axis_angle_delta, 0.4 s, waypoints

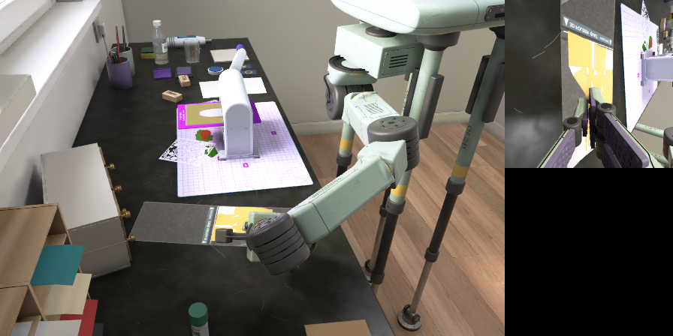R 638 302 931, -16 -77 -62, -27 -57 78, 0. Camera 877 874 1507, -32 -77 -56, -92 38 0

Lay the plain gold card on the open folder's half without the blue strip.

position: 0.0 0.0 0.0; gripper: 1.5
